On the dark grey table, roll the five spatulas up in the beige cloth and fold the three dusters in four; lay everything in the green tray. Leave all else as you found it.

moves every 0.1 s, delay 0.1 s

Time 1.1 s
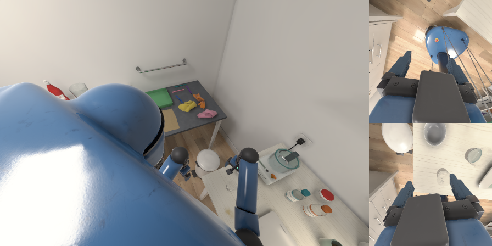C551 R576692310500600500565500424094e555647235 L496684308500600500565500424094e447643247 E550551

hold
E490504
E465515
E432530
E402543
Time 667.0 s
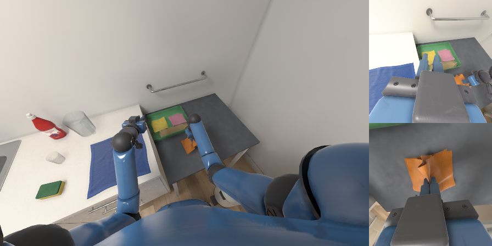C552 R516698367500600500588500547006e540646291 L443627360498546589600500503016e446654249 E490552

hold
hold
hold
hold
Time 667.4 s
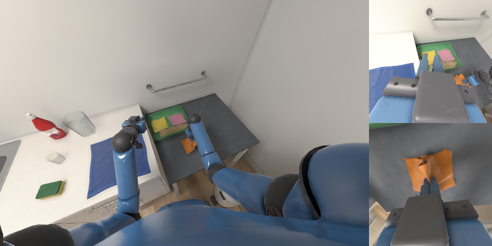C552 R516698367500600500588500547006e540646291 L443627360498546589600500503016e446654249 E490552

hold
hold
hold
hold
hold
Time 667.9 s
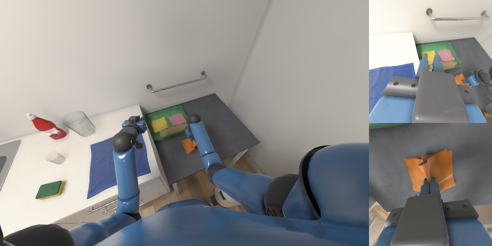C552 R516698367500600500588500547006e540646291 L443627360498546589600500503016e446654249 E490552

hold
hold
hold
hold
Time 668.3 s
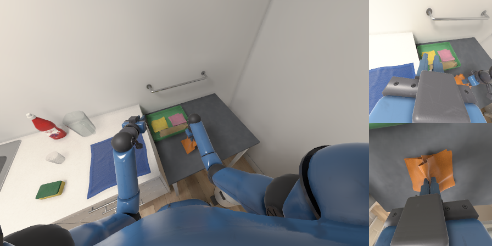C552 R516698367500600500588500547006e540646291 L443627360498546589600500503016e446654249 E490552

hold
hold
hold
hold
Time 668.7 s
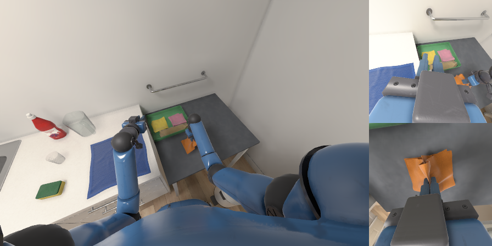C552 R516698367500600500588500547006e540646291 L443627360498546589600500503016e446654249 E490552

hold
hold
hold
hold
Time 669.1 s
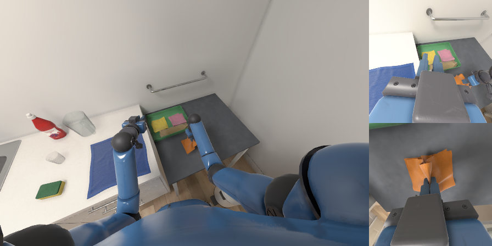C552 R516698367500600500588500547006e540646291 L443627360498546589600500503016e446654249 E490552

hold
hold
hold
hold
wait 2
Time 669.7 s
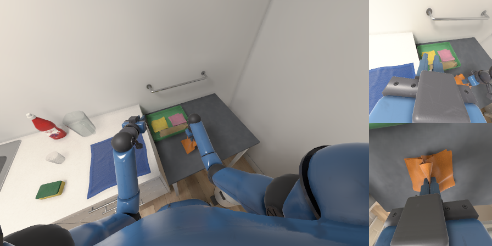C552 R516698367500600500588500547006e540646291 L443627360498546589600500503016e446654249 E490552

hold
hold
hold
hold
hold
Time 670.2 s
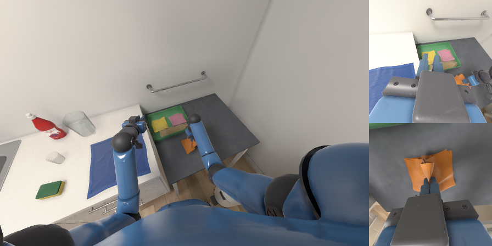C552 R516698367500600500588500547006e540646291 L443627360498546589600500503016e446654249 E490552

hold
hold
hold
hold
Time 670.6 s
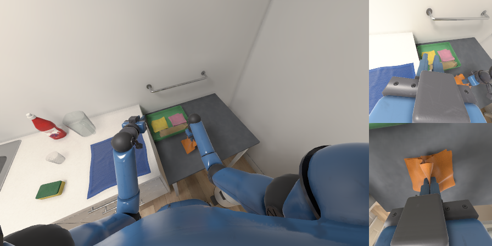C552 R516698367500600500588500547006e540646291 L443627360498546589600500503016e446654249 E490552

hold
hold
hold
hold
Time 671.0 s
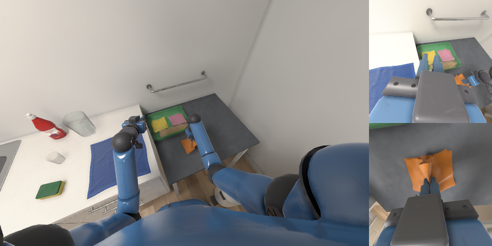C552 R516698367500600500588500547006e540646291 L443627360498546589600500503016e446654249 E490552

hold
hold
hold
hold
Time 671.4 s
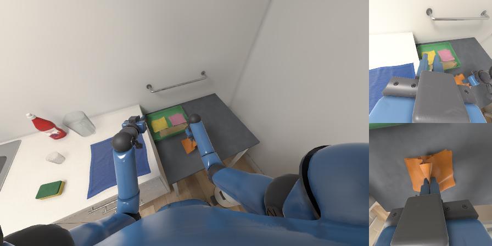C552 R516698367500600500588500547006e540646291 L443627360498546589600500503016e446654249 E490552

hold
hold
hold
hold
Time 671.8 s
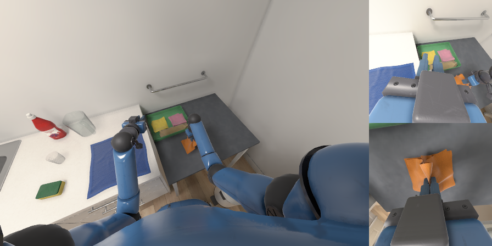C552 R516698367500600500588500547006e540646291 L443627360498546589600500503016e446654249 E490552

hold
hold
hold
hold
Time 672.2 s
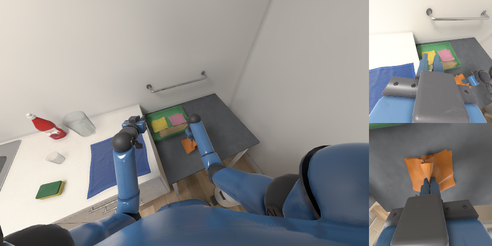C552 R516698367500600500588500547006e540646291 L443627360498546589600500503016e446654249 E490552

hold
hold
hold
hold
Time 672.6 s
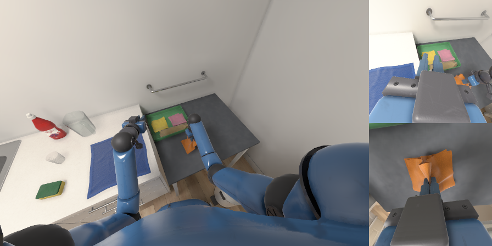C552 R516698367500600500588500547006e540646291 L443627360498546589600500503016e446654249 E490552

hold
hold
hold
hold
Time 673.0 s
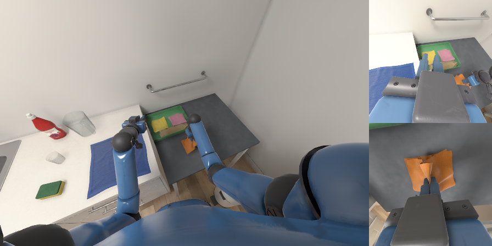C552 R516698367500600500588500547006e540646291 L443627360498546589600500503016e446654249 E490552

hold
hold
hold
hold
